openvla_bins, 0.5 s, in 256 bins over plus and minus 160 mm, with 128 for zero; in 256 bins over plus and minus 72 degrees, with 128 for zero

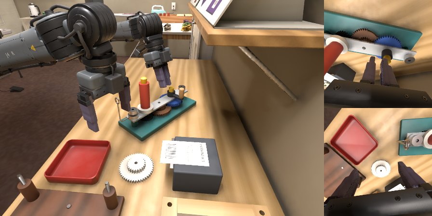R -129 18 448, 0 84 54, 58 -44 68, 94. L 12 -94 676, 26 91 31, 67 -41 62, 17. Base. Camera 409, 0 -84 -54

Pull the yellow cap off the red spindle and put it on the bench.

150 100 143 115 135 111 154 126 132 125 114 140 119 1 128 128 128
